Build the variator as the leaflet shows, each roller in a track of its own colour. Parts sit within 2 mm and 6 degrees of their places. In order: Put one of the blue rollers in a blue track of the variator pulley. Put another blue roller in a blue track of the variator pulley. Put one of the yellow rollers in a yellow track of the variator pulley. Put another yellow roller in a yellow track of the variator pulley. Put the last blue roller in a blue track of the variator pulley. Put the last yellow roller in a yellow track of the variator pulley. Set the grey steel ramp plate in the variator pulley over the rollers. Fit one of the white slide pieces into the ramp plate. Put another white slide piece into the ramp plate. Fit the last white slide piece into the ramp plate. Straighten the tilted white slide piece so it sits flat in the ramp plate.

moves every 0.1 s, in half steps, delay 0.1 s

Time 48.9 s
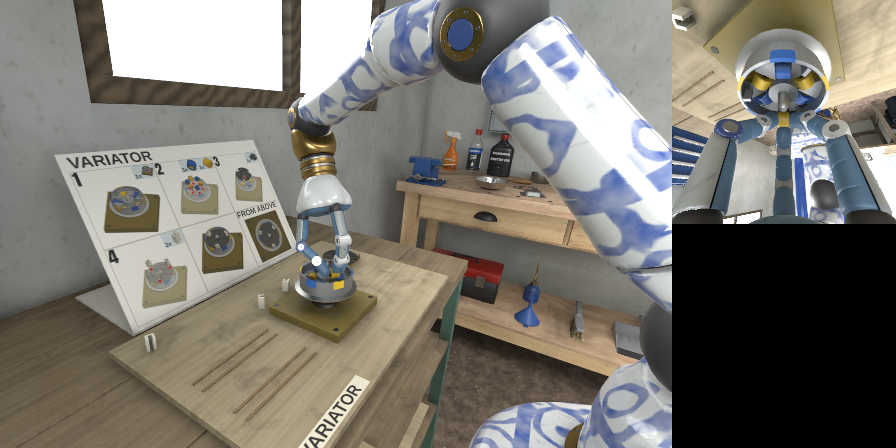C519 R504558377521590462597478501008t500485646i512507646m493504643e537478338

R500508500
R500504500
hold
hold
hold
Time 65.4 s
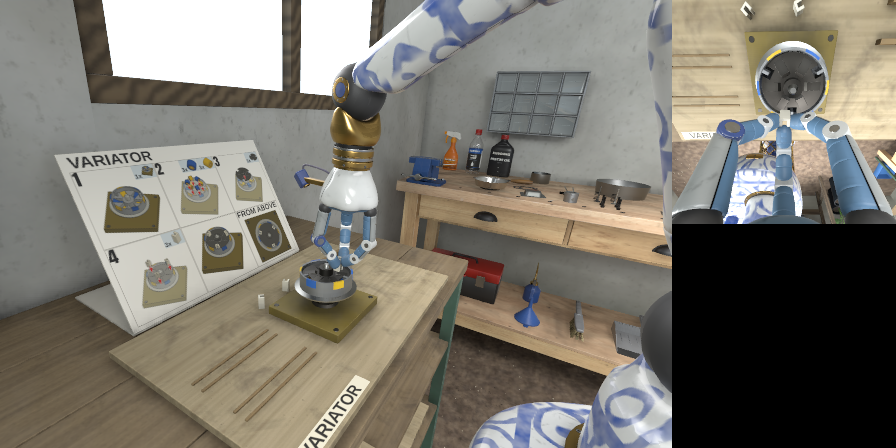C519 R508554376496600502588502547005t500487646i511508646m495503642e562459320

R506506503500498500500i494490495
hold
hold
hold
hold
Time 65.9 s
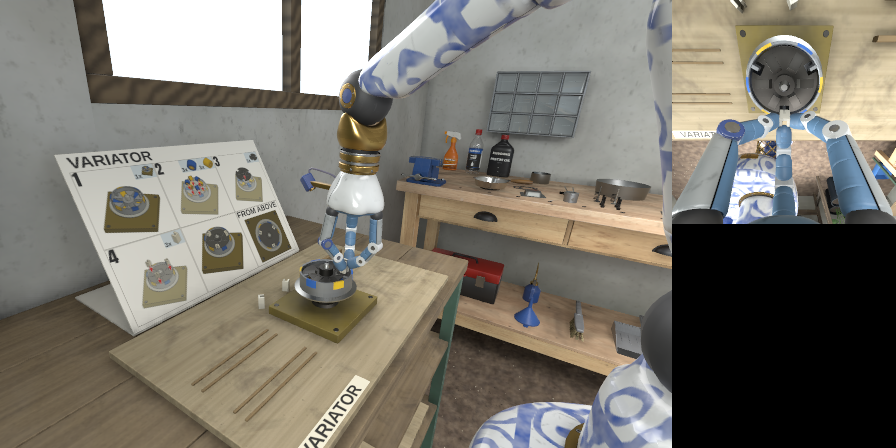C519 R510555377496600502588502548005t500487646i511508646m495503642e562459321

R500504500496494499500
R500508502494488499500
R500510502
R500510500
R502508498
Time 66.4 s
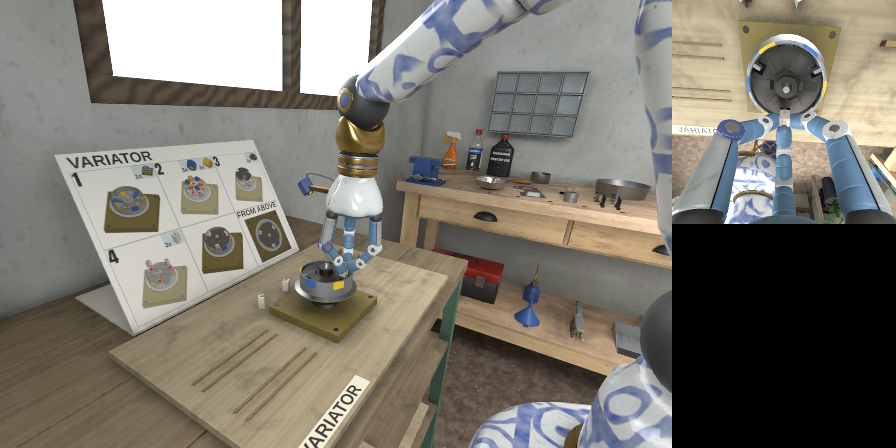C519 R510557377497600499585503552005t500487646i511508646m495503642e561460322

R502506498
R502504498
R500504500
R500506500
R500506502
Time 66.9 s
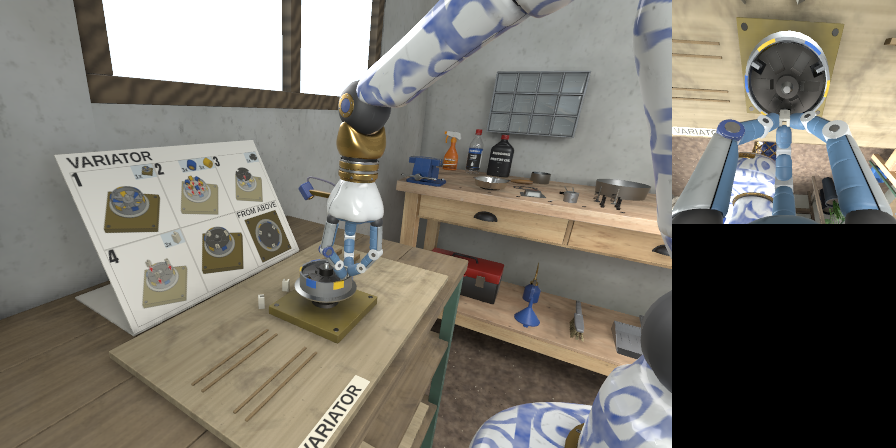C519 R510558377497600499585503552005t500487646i511508646m495503642e560460322

hold
R500500500
hold
hold
hold
Rt500504499i497495498
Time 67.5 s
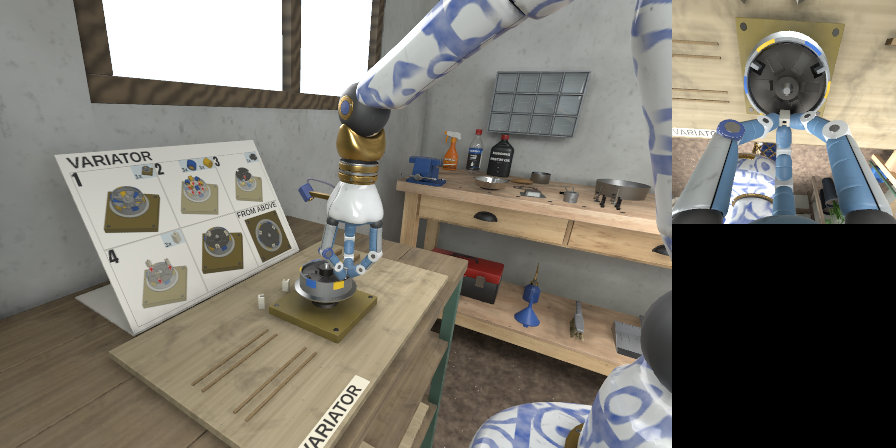C519 R510559377497600499585503552005t500487646i511508646m495503642e560460322

R500498500t500500501i499500500
Rt500499500i501500500m499501500
Rt500499499i501500499m498501500
Rt500498499i502500499m497502500
Rt500497500i503501500m497502501
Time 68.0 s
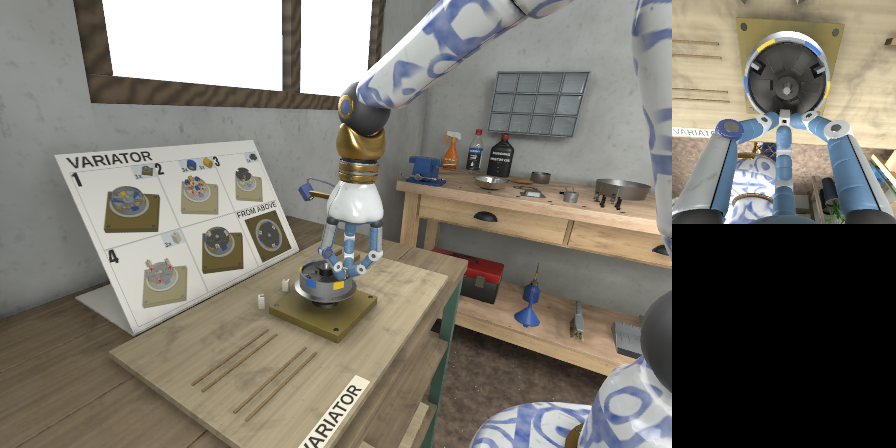C519 R510559377497600499585503552008t500485646i513509646m494503642e560460322

hold
Rt500498500m497502502
Rm495503503
R500496500498498500500t500499500i501500501m494503503
R494476501498496498500t500499500m494503502
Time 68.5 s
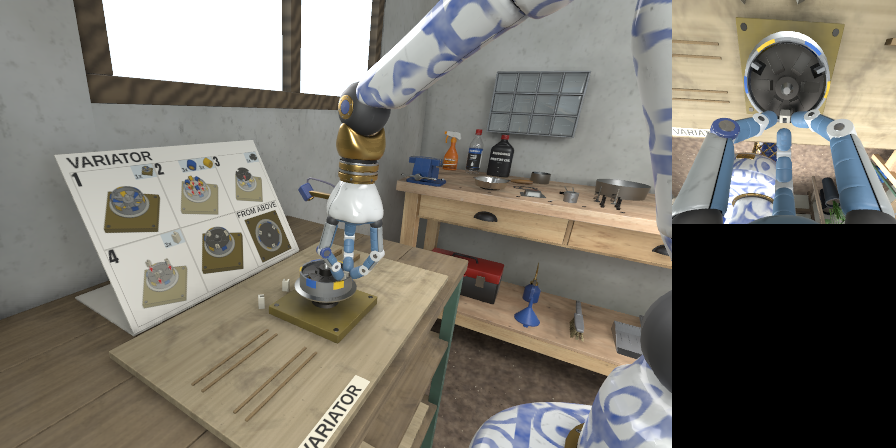C519 R510559377497600499585503552016t500482646i515510646m489506644e560460322

R479458502501490494500t500499500i501500500m495503501
R440462508503474484500t500499500i501500500m497502501
R400482513503458472500
R380516515500444464500
R382546514499440459500
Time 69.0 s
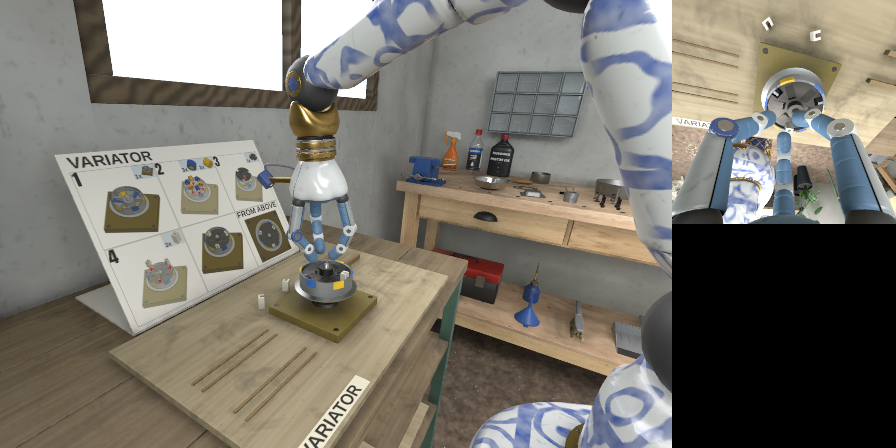C519 R496551379512599501570491571022t500481646i516510646m484509646e550465325

R401566511496446463500
R419572508493454468500
R444560506494466477500
R462544506496480487500
R477530502497488493500
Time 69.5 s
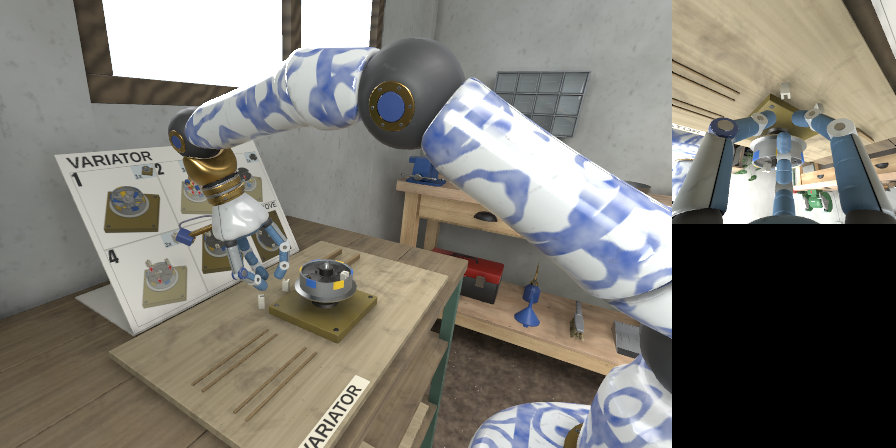C519 R475566382538592508532479592022t500481646i516510646m484510646e520493334

R487522502
R494512501
R498502500500500500500
R500500500
hold
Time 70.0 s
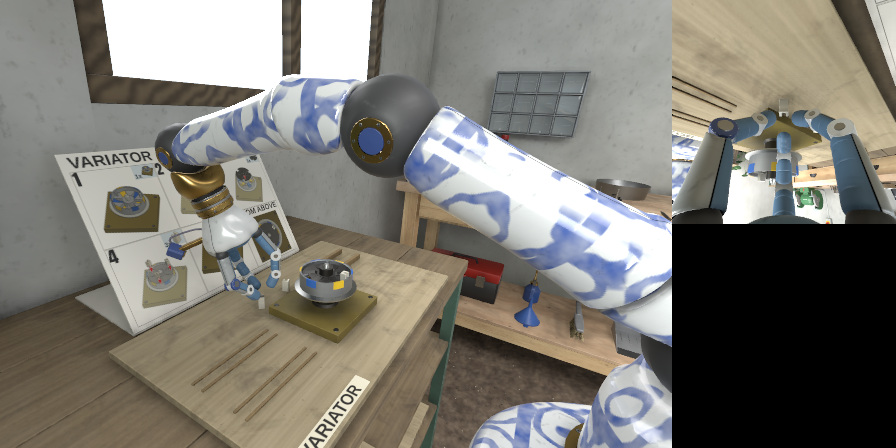C519 R472570382540591508528480594022t500481646i516510646m484510646e516500336

hold
hold
R508510501500494500500
R514520500500490500500t500502500i498499500m501499500
R512520500t500505500i496497500m503498500
R508516501
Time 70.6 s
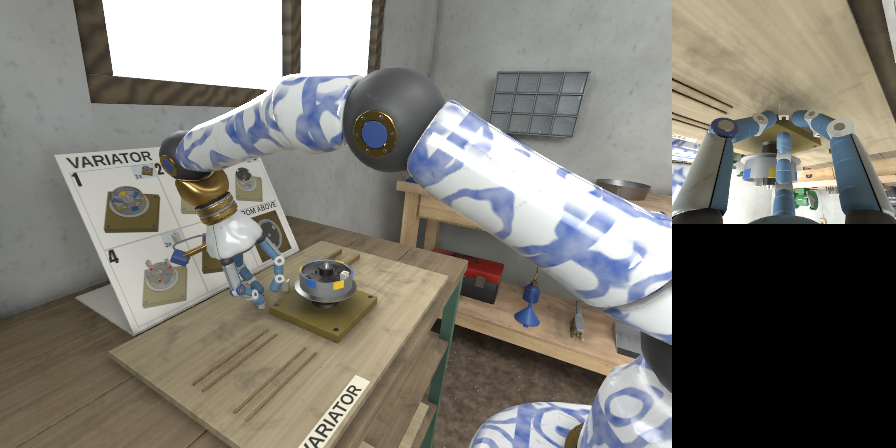C519 R474573382540591510524480595021t500482646i516509647m484509646e517499335

R504510501t500504500i496498500m503498500
Rt500501500i498499499m501500500
R500500500t500503498i495497497m504498498
Rt500504497i494495496m505497497
Rt500506498i494495497m506497498
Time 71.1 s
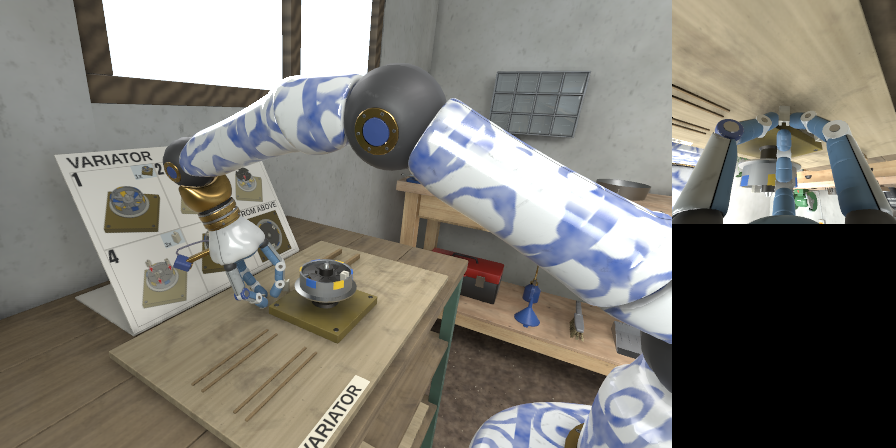C519 R475575382540591510524479595012t500486646i512508646m488507645e517498335

hold
Rm502499499
Ri496494497
hold
hold
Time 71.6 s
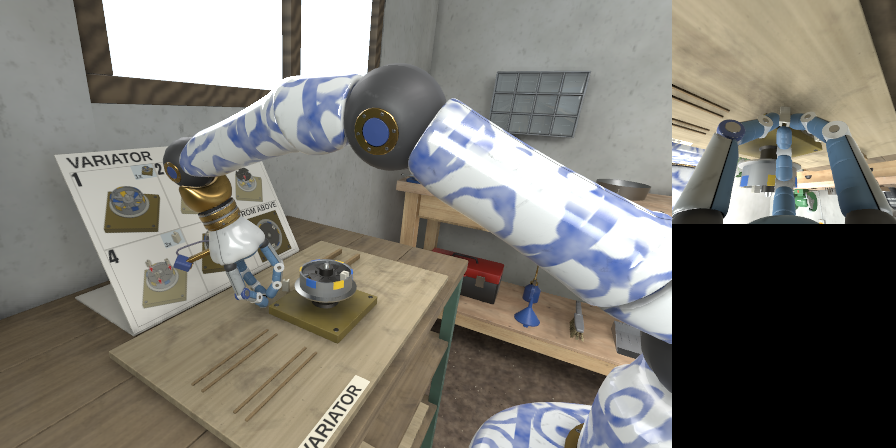C519 R475575382540591510524480595007t500487646i511508646m493504643e517498335

R502478500500496502500t500506497i493492496m502499499
R506454501497486504500t500507496i493491495m503498498
R521436506495462507500t500508496i492491495
R537432511492438509500
R545436512492426509500
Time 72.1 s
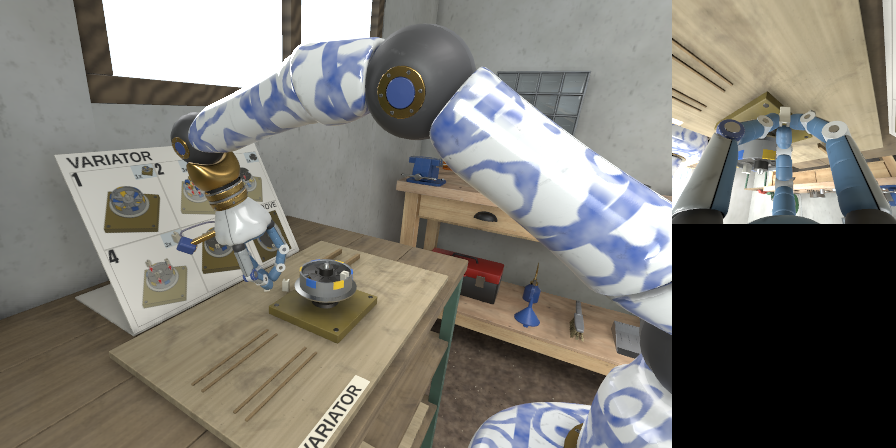C519 R477565383534593515505483598005t500487646i511508646m495503642e522491333

R546444514492422509500
R550454517497420506500
R556462518501420504500i493490495
R560478519504426501500
R560492519506432499500
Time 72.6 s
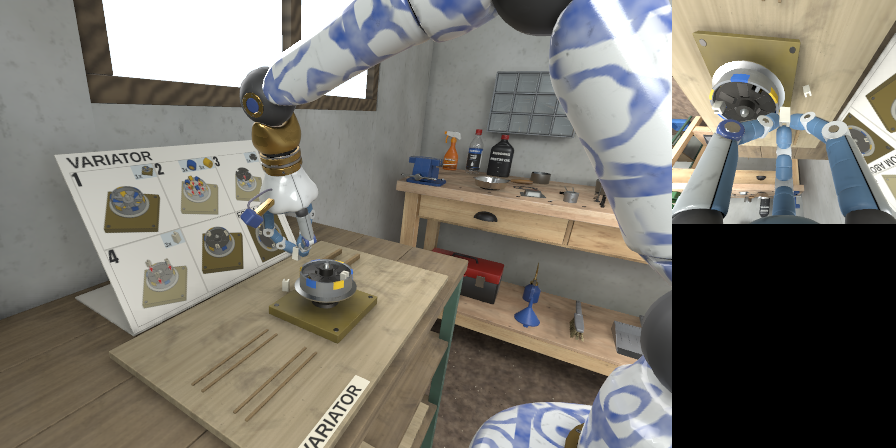C519 R490553388512595529439484578005t500487646i511508646m495503642e544468328

R552500517507448497500
R540506513507464497500
R525510508504480499500i493489495m502500500
R515510505500490500500
R508506503500496500500
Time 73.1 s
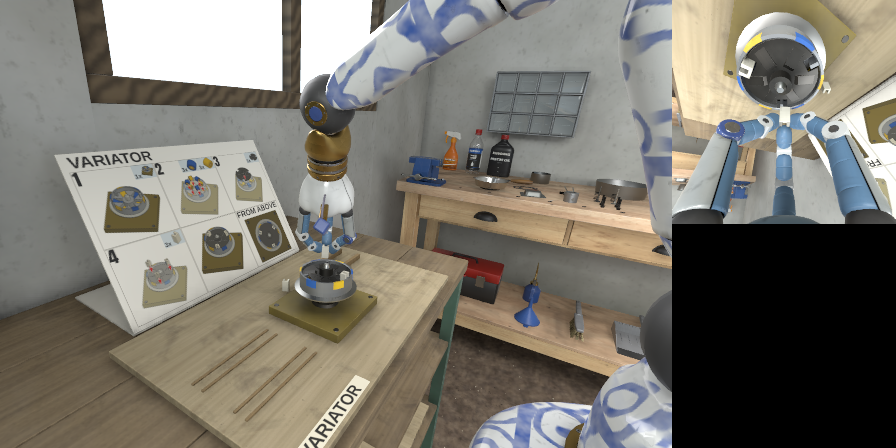C519 R501554392501593537415481550005t500487646i511508646m495503642e558461324

hold
hold
hold
hold
R500502498506494501500
R499504496512490502500
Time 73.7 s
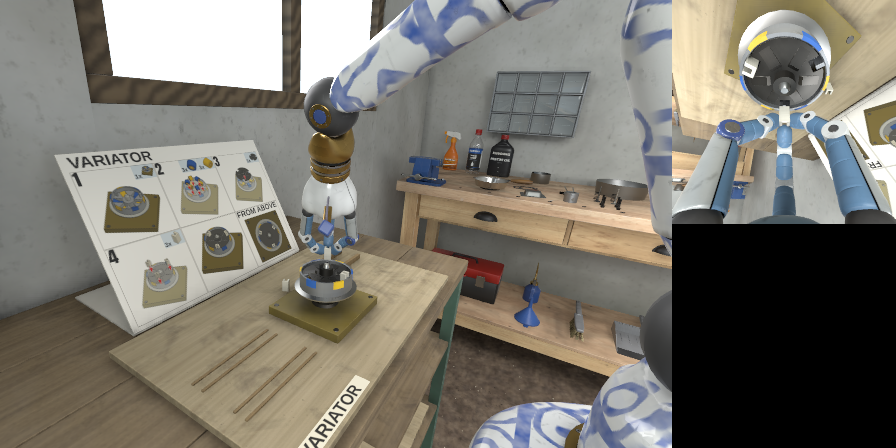C519 R501554392501593537415481549005t500487646i511507646m496503642e559461324

R499502494510492502500
hold
Ri493488495
hold
hold
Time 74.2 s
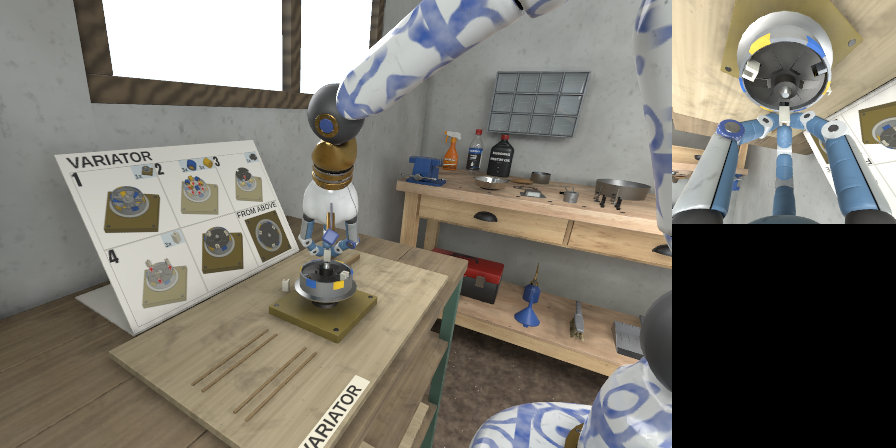C519 R501555392498591542413478543005t500487646i512507647m496503642e560460322

R502500502500504500500i492490494m500499500
R501500504500508500500
R502500502t500506497i492491494m499500500
hold
hold
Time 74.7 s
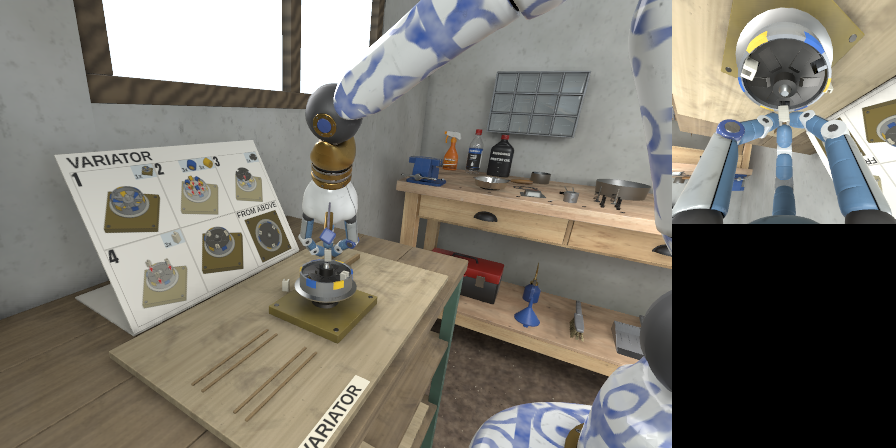C519 R501555392499591542414478546005t500487646i512507647m496503642e560460323

hold
Rt500508496i492491494m501499499
hold
hold
R500500502500506502500
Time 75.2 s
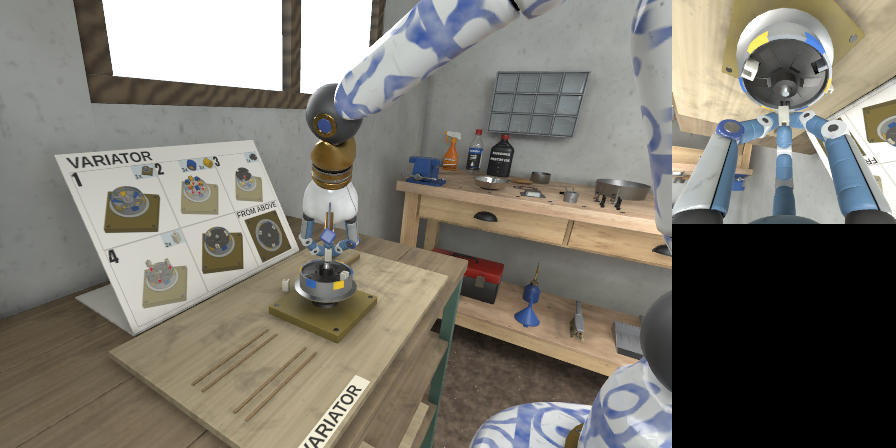C519 R501555392499591542414478546005t500487646i512507646m496503642e560460323

R499500504500510502500
hold
hold
hold
hold
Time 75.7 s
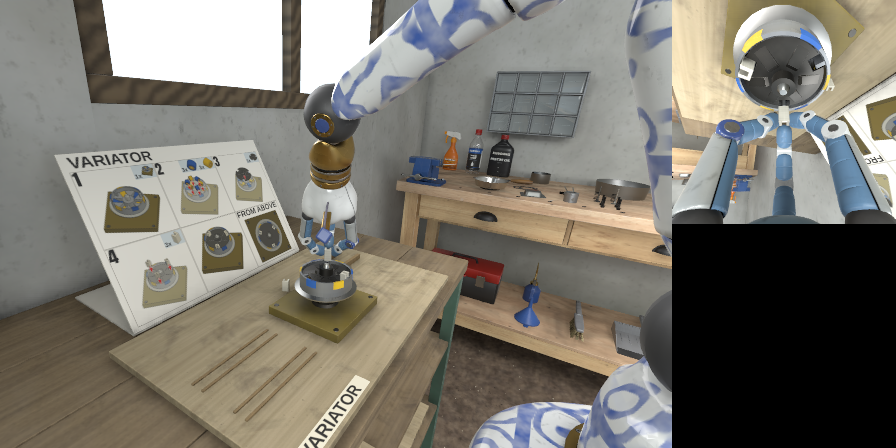C519 R501555393500591542416477550005t500487646i512507646m496503641e559461323

hold
R500504500493500503500
R500508502489500504500
R501508506491500503500
R499508504
R500506500
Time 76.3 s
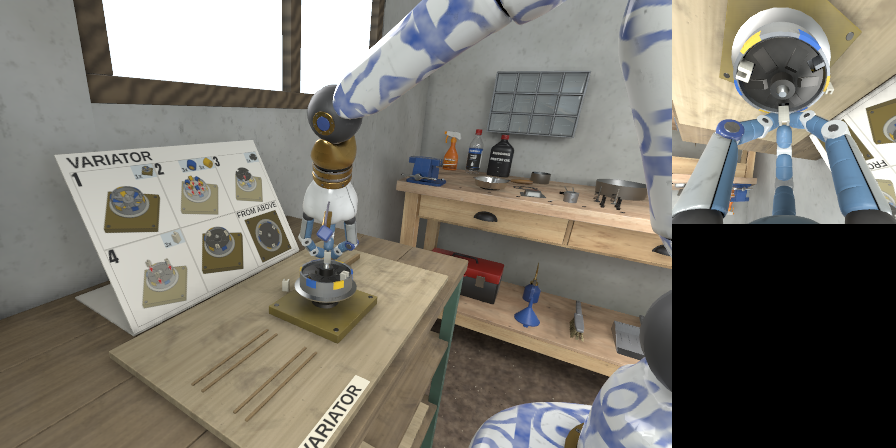C519 R501557393499593537417478551005t500487646i512507646m496503641e559461325

R500506498
hold
hold
hold
hold
hold
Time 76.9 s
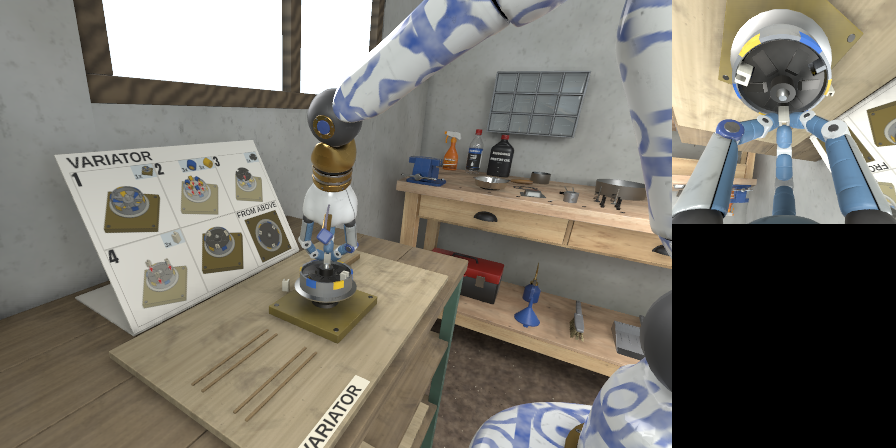C519 R501558393498593537417478551005t500487646i512507646m496503641e558461325

Rt500504498i496495497
Rt500499500i499500500
R500498500i501500500m499501500
Rt500498500i502500500m498501500
Rt500498500i502500500m497502501
Rt500498500i502501500m497502501
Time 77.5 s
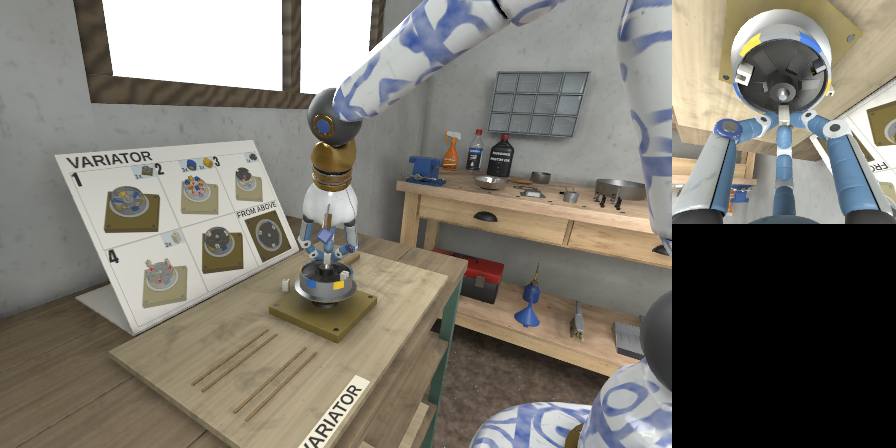C519 R501557393499593537417478551009t500484646i514508647m495503641e558461325

Rt500498500i502501500
Rm496502502
Rt500499500m494503503
R500496502t500499500i501501500m493504503
R495476503496500501500m494503503
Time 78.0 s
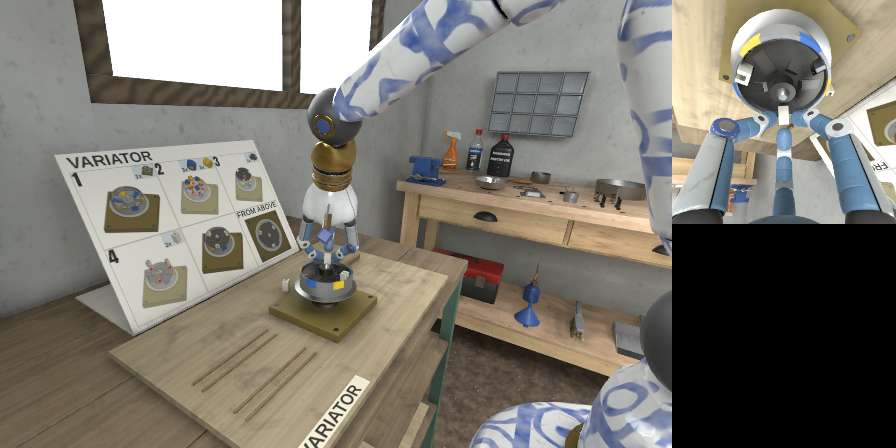C519 R501557393499593537417478551016t500482646i516509647m489507644e558461325

R484460509488502500500t500499500i501501500m496502502
R453482524465508500500m497501501
R422522539445510499500
R420558541437510499500
R442576530443510500500
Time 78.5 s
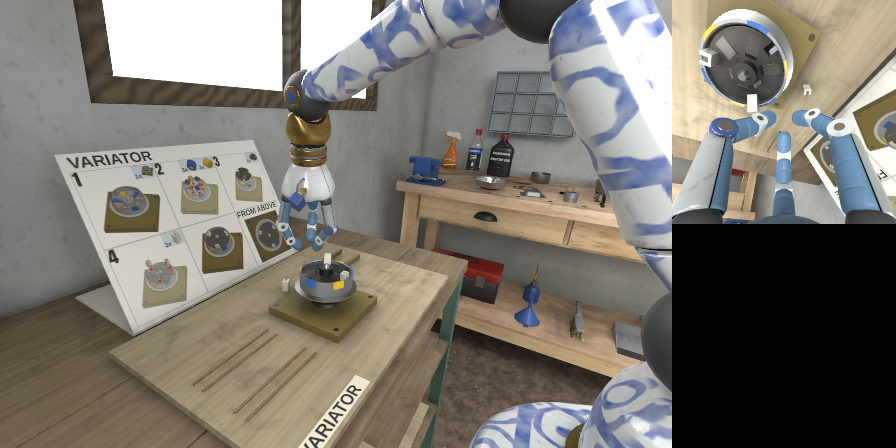C519 R488558398501600503420499560022t500481646i517510647m484509646e545474343

R464570518457508501500
R477554514472506499500
R486536508484504499500
R491524503
R498512502498500502500
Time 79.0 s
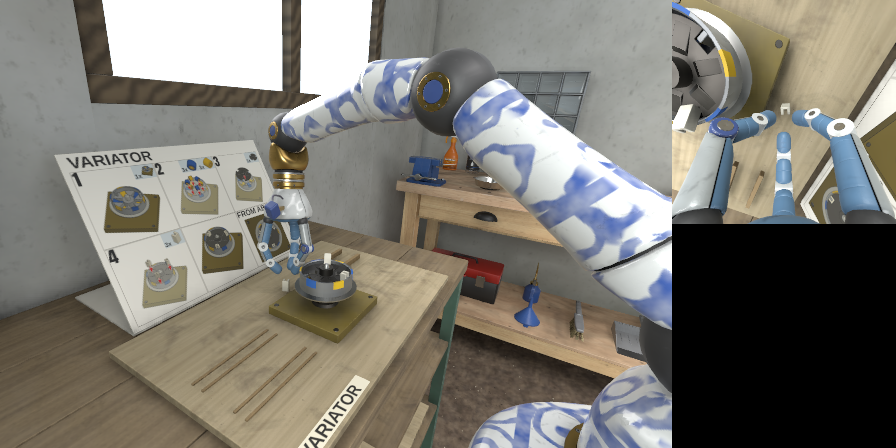C519 R482570401502598479423515563022t500481646i517510647m483509646e537491357

R500504500
hold
R500500500
hold
hold
R500512498500494500500
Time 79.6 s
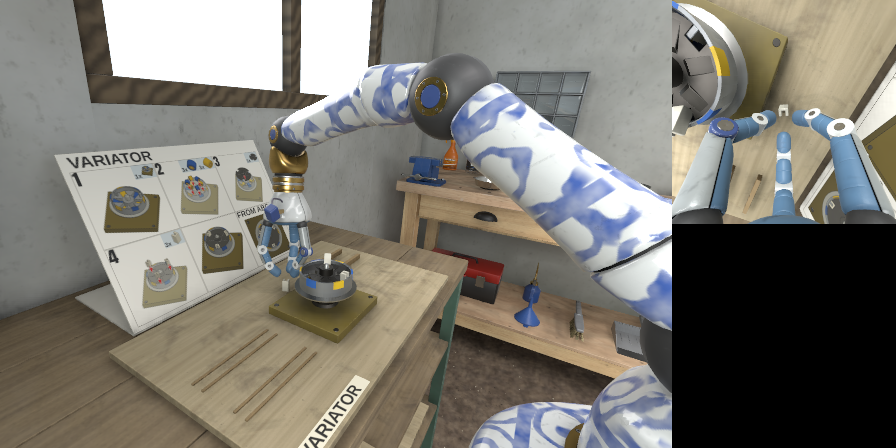C519 R482571401502598479423515562022t500481646i517510647m483509646e537492358

R499522496500488500500t500502500i497498499m502499500
R499524496500490500500t500504500i495497500m504498500
R501518496t500504500
R500510498i499499500m502499500
Rt500503499i496497498m504498498
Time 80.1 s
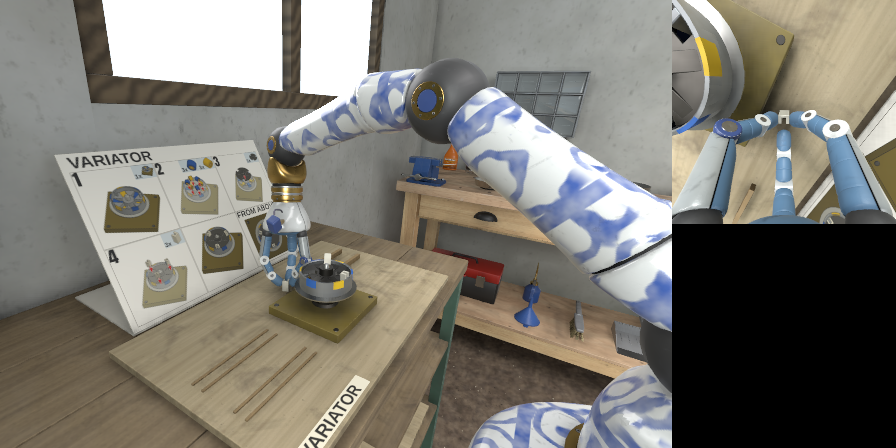C519 R482576400503598479420515558015t500484646i513508647m487508646e536493358

R500500500t500505498i493496496m506496497
Rm506497497
Rt500505498i494496497
Ri496495497
Ri497494498m501499500
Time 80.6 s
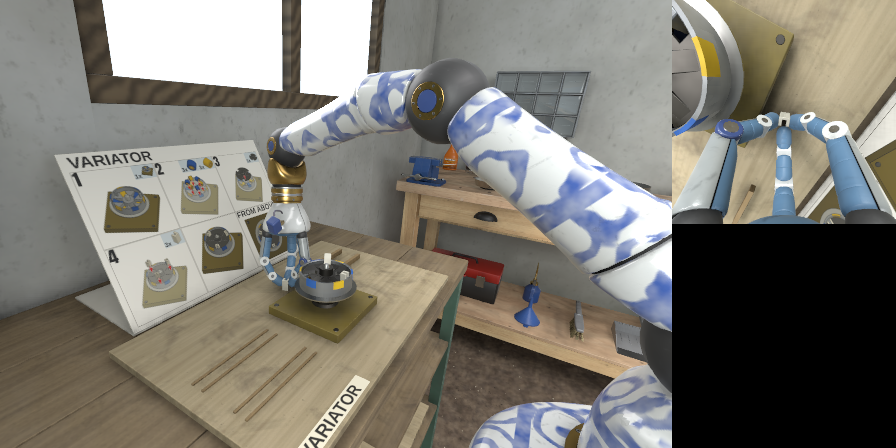C519 R482576400503598479420515558008t500486646i510508646m493504643e536494358

hold
hold
R500476500502492500500t500506497i494492496m503498498
R500454500504480503500t500507497i493492495m504498498
R501442496505454505500t500508497
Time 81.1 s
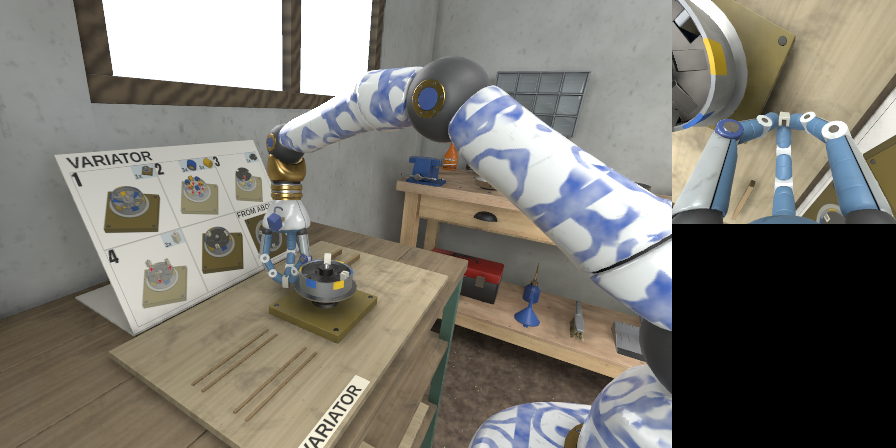C519 R482573400503598480417514554006t500486646i510508646m495503643e536493358

R501442496507430505500i493491495
R501446492509418506500
R504452489510416504500
R507458481508416501500
R508464475506416499500
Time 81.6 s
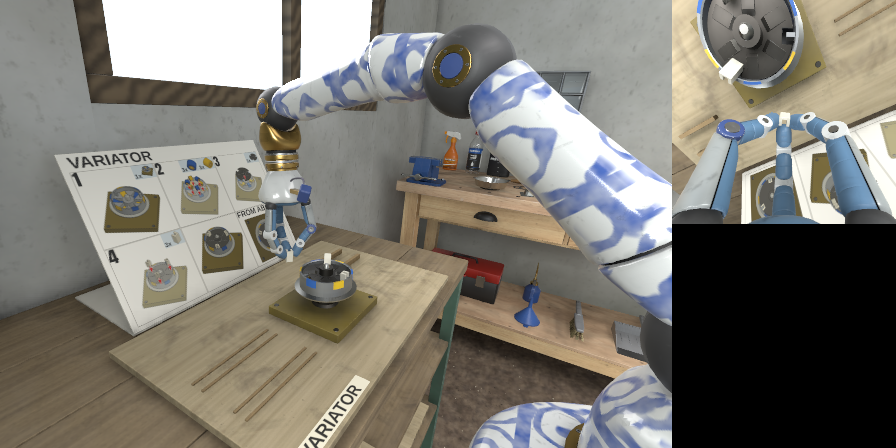C519 R483559398509599491401508492004t500487646i510508646m496502642e539486353

R511474470505416497500i494490496
R514482464505416495500
R515490460503416492500
R516496456502416490500t500506497i495491496m500501500
R518500454500416488500i496491496
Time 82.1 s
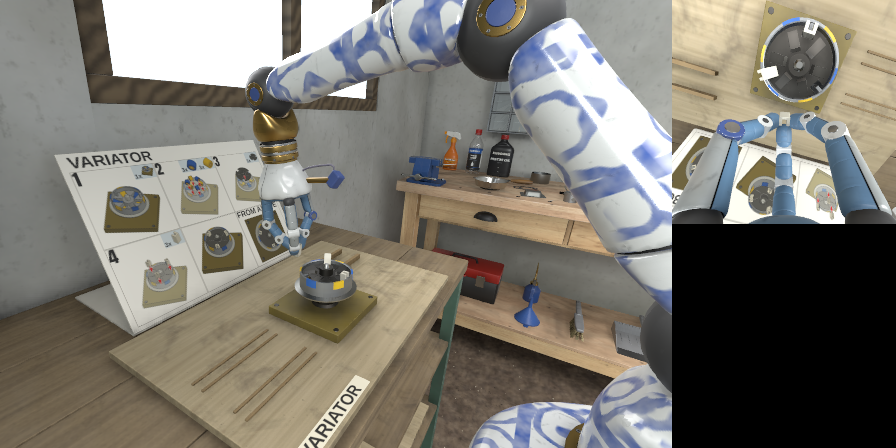C519 R486554390514599505435513425004t500487646i511508646m497502642e545476346

R519500452500418486500t500505497i497492497m498501501
R518498454500430486500
R515500462498446487500t500506497i495492496m499500501
R510506475497466491500t500507497i493491495m502499499
R506510487499482496500
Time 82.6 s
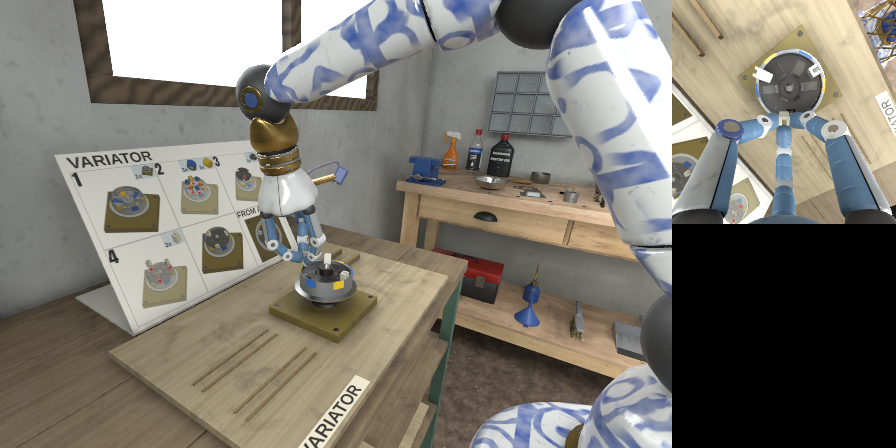C519 R491554379519597516493517402006t500487646i511507647m495503643e550469338

R503508494
hold
hold
R500498500500500500500
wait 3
R500504500494498499500
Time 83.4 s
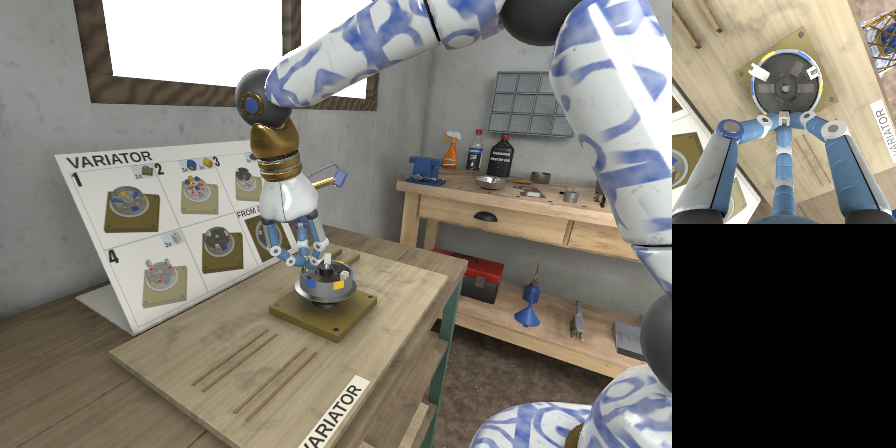C519 R491555378519597517498517402004t500487646i511507647m497502642e550469338

R500506500489498496500
R500506500
R500502498498498500500
hold
hold
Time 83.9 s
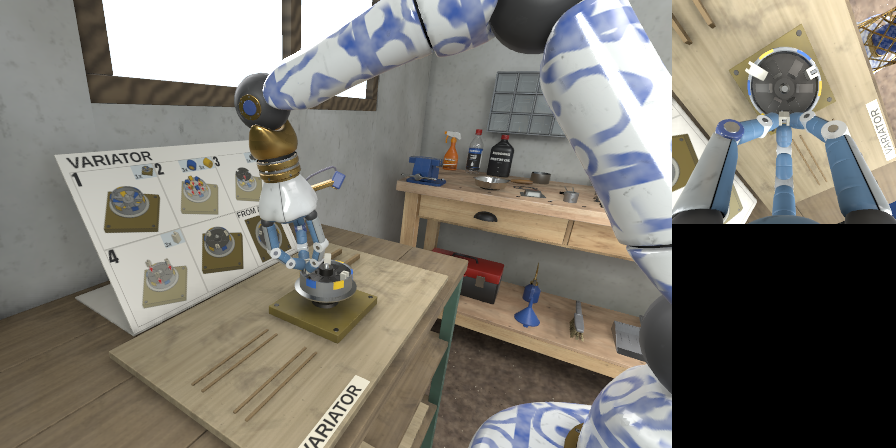C519 R492556378521597512500512401004t500487646i511507647m497502642e550470339

hold
R500500500498500500500
hold
hold
hold
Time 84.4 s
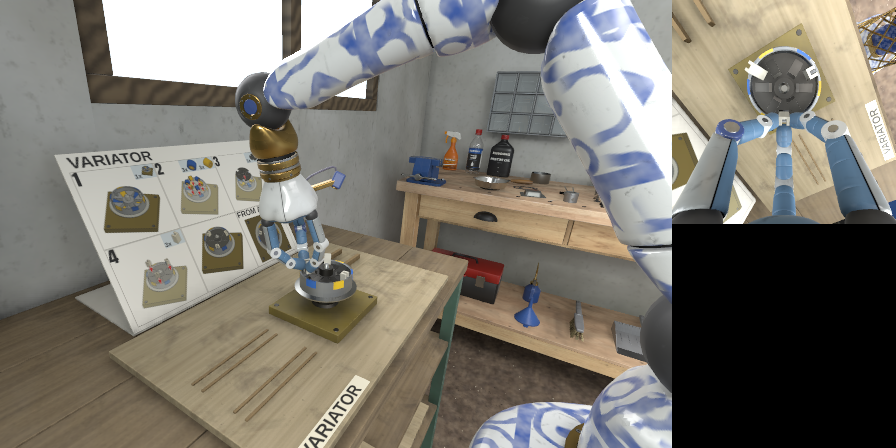C519 R492556378521597511500512401004t500487646i511507647m497502642e550470340

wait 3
R500504500
R500510500
R498510500
R498508500
R498506500
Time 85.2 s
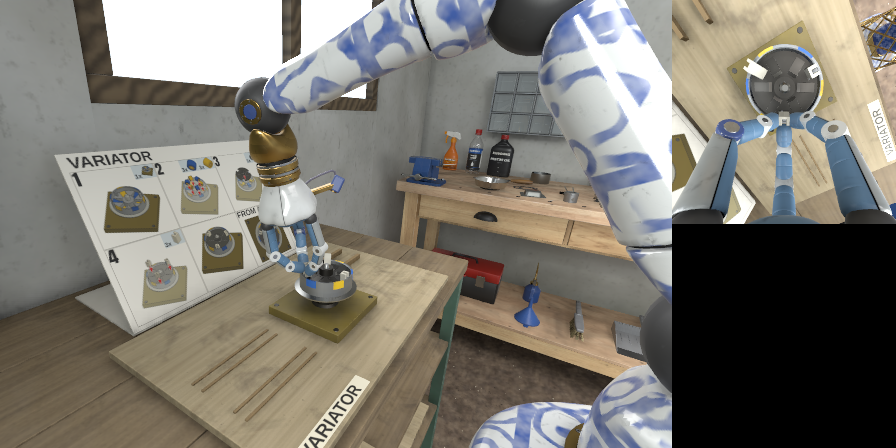C519 R491558377521597511500512401004t500487646i511507647m497502642e549470340

R500506500
hold
hold
hold
hold
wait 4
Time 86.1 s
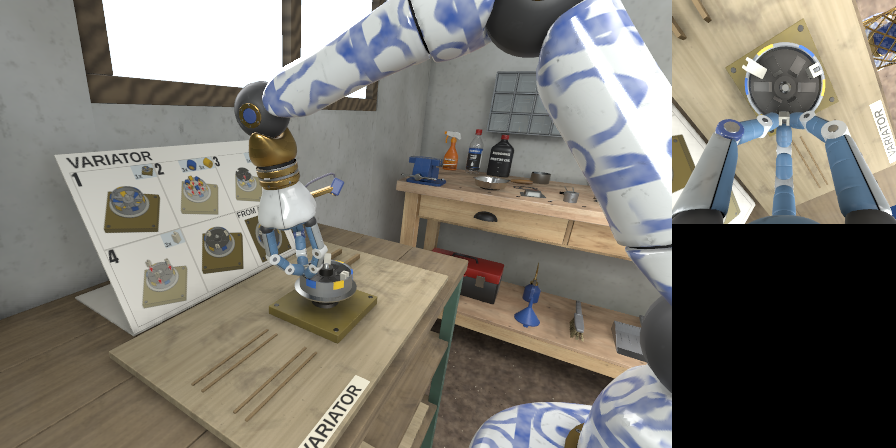C519 R491559378521597511500512401004t500487646i511507646m497502642e549471340

R500502498t500504498i496495498
Rt500501500i499500500
R500502500t500499500i501501500m499501500
Rt500498500i501501499m498501500
Rt500498499i502501499m497502500
Rt500497500i502501500m497502501
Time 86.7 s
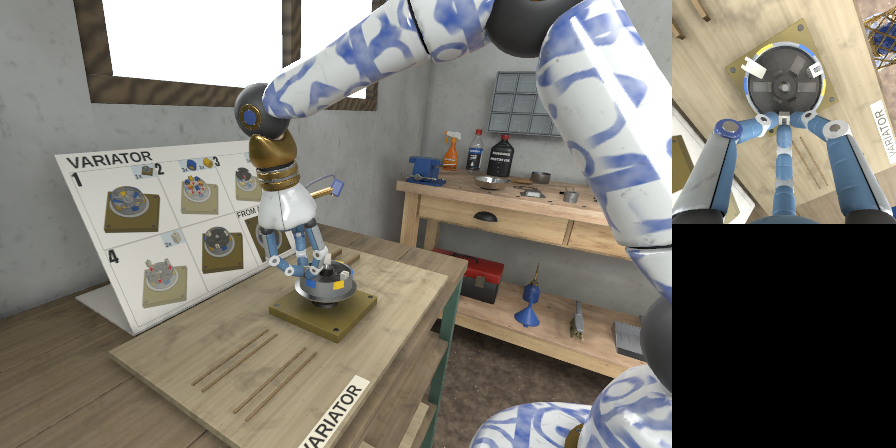C519 R491560377521597511500512401008t500484646i513508647m496503642e549471340

Rt500497500i503502500m497502501
Rt500498500i502501500m495503502
Rt500499500m493504503
Ri501500500m493504503
R500496500500502500500m494503502
